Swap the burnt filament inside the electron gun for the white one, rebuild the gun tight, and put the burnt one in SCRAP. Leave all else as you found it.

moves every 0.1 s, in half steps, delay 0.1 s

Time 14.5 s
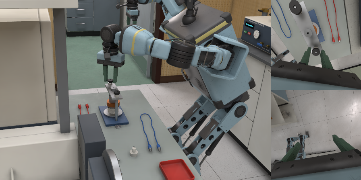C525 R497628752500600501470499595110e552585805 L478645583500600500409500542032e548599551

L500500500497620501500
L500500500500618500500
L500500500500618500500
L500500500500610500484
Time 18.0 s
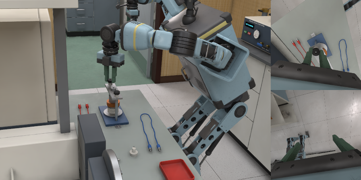C525 R497628752500600501470499595110e552585805 L478645583500600500595500469023e550589554

L501500503502380501500e505480507
L501500503502382501500
L500500504502390501510
L500500504500430500500
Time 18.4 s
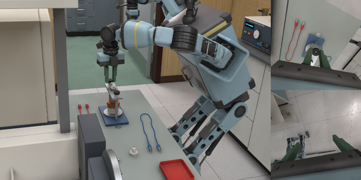C525 R497628752500600501470499595110e552586805 L479645583500600500584500554023e550585556

L500500504500482500500
L500500500500544500500
L501500498502592501500
L501502498500614500500
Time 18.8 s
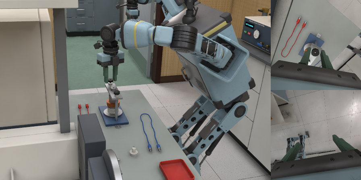C525 R497628752500600501470499595110e552586805 L479645583500600500586500551033e550585556

L499500497499618502500e500512493
L500500500500618500500
L500500500500620500500
L500502500500620500500
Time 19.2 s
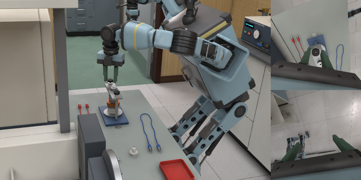C525 R497628752500600501470499595110e552586805 L479645583500600500594500466033e550588554

L500500500500618500500
L500500500500620500500e498512496
L500500500500620500500
L500498500499620502500
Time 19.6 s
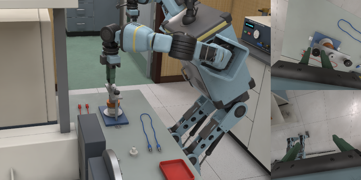C525 R497628752500600501470499595110e552586805 L479645583500600500532500405033e549592553

L498500499499618502500
L500500500498620499500e498508499
L500502500498620499500
L500500500500618500500
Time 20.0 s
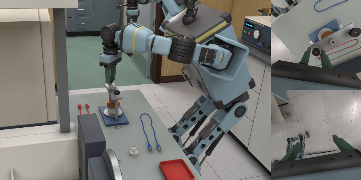C525 R497628752500600501470499595110e552586805 L479645583500600500447500415033e549595552

L501500498500618500500
L501500498500618500500e498504499
L500502500500618500500
L499500502500620500500
